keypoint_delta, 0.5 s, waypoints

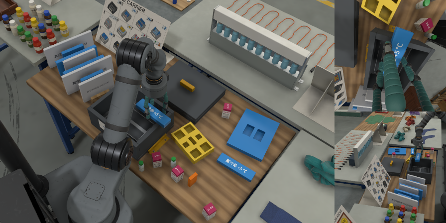R -34 1182 869, 0 100 -1, 31 0 -95, 65. Base. Camera 1345, 1 81 59, 100 -2 0

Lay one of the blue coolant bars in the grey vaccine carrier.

R422499562502500494500501509 B500500500
